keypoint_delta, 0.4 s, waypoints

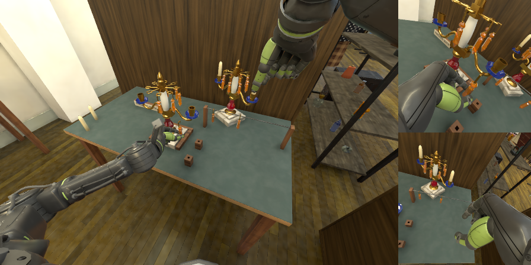R 144 149 336, -19 97 17, 67 0 75, 19, tips 15 23 124, 15 71 126, 6 43 74, -10 40 66, -22 39 59. L -79 416 451, 69 50 52, 60 0 -80, 3, tips 15 -34 124, 16 -59 125, 7 -45 63, -10 -43 55, -22 -42 51. Base. Head 12 42. Camera 571, 0 67 74, 100 0 0

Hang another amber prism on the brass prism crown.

R500500500502500504496500497t500500500i500500500m500500500r500500499l500500499 L349427572519500452534500450t502488496i502511496m500501501r500501500l501500501 B500500500
